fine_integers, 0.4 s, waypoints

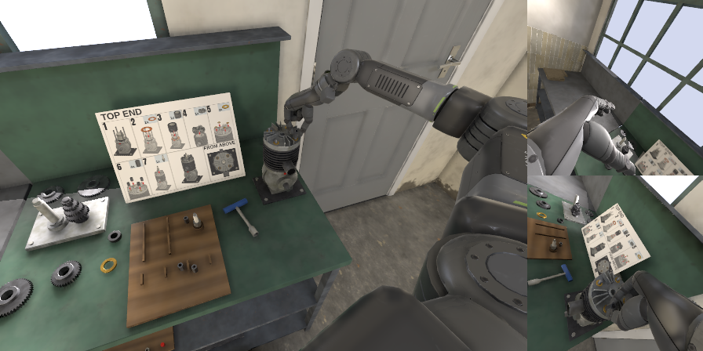R 498 -450 1056, 0 1 -100, 87 49 0, 1, tips 15 35 124, 16 58 125, 6 45 62, -10 42 56, -22 42 51. L 280 351 1432, 71 -55 -43, -63 -78 -3, 96, tips 15 12 123, 21 -106 124, 4 -106 125, -13 -107 122, -28 -104 102. Base. Head -34 45. Camera 56 -45 1474, 59 -39 -71, -55 -83 0
49780,-44981,105553,-15792,-27117,-111,131,1486,3497,12429,1583,5754,12546,645,4503,6227,-1048,4200,5626,-2184,4163,5106,27979,35107,143202,22699,-8244,14440,9600,1501,1197,12309,2111,-10565,12424,400,-10619,12530,-1256,-10690,12154,-2816,-10436,10223,0,0,0,-5873,7909

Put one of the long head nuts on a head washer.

49816,-44982,105469,-15770,-27103,-88,582,1487,3149,12462,1595,6043,12584,641,4501,6211,-1049,4189,5654,-2139,4163,5092,28032,35078,143208,22698,-8235,14435,9600,1499,1194,12310,2112,-10562,12425,400,-10616,12531,-1257,-10691,12154,-2816,-10435,10224,-4,-1,0,-5862,7905
